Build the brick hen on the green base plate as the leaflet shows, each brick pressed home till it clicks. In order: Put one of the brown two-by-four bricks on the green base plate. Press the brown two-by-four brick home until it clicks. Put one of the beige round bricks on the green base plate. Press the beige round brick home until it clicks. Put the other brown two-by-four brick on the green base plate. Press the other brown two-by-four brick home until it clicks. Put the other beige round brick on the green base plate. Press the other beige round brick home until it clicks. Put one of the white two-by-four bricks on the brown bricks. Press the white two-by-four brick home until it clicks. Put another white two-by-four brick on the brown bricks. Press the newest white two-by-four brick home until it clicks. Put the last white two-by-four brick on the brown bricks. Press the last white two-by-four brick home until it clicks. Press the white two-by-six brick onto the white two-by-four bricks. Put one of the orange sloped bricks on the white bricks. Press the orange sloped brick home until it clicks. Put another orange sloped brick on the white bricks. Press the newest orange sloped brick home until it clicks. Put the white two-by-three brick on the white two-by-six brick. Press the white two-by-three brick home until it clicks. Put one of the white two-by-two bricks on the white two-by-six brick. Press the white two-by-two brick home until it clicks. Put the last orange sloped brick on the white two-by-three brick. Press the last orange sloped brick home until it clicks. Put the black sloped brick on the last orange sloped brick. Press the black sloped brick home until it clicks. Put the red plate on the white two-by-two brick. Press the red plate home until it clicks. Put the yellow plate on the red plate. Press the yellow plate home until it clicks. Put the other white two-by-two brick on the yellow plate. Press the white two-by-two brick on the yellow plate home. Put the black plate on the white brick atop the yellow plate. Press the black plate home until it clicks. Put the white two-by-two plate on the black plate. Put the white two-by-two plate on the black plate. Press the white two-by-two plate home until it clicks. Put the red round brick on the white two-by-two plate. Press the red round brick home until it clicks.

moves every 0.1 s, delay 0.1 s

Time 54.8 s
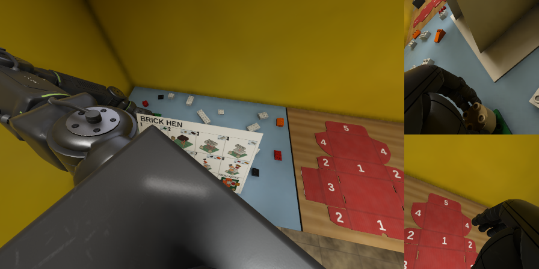C561 R633558258500600500566500575081t513490603i518589604m503590605r489590602l476588586e603516166 L437654346501600500402501517026t513481604i520442605m505443605r491464547l482465543e401550314 E540561

L500507499
hold
hold
hold
hold
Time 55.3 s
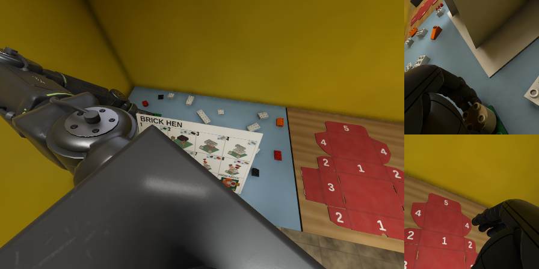C561 R633558258500600500566500575081t513490603i518589604m503590605r489590602l476588586e603516166 L437656346500600500402500517026t513481604i520442605m505443605r491464547l482465543e402551315 E540561

hold
hold
L500500498
hold
Lt500488497
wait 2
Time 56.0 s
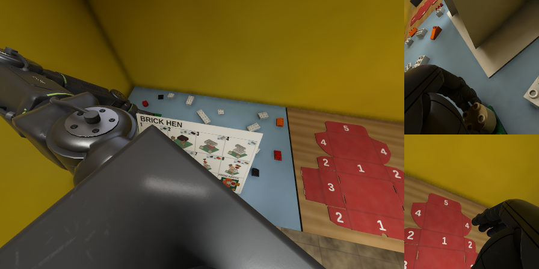C561 R633558258500600500566500575081t513490603i518589604m503590605r489590602l476588586e603516166 L438657346500600500402500517026t512481604i520442605m505443605r491464547l482465543e402551315 E540561

L501499500
L502499501500501499500
hold
L501500500
